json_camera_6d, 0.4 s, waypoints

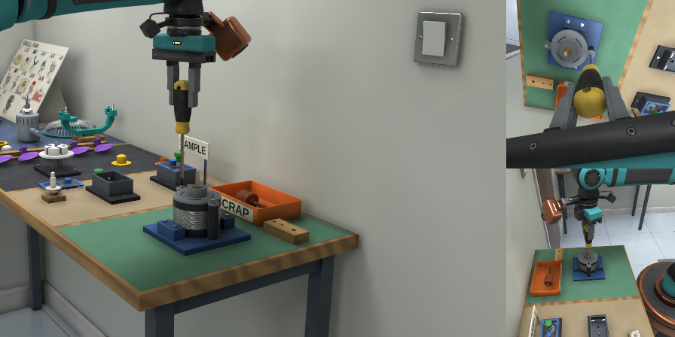R -131 -130 1221, -4 97 24, -89 -14 43, 31. Camera 442, 4 -97 -25
{"arm": {"position": [-0.131, -0.130, 1.221], "rotation": [-0.449, 0.203, -0.870, -0.893, -0.142, 0.428], "gripper": 0.031}}

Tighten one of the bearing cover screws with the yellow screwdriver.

{"arm": {"position": [-0.134, -0.130, 1.221], "rotation": [0.560, 0.226, -0.797, -0.827, 0.111, -0.551], "gripper": 0.022}}
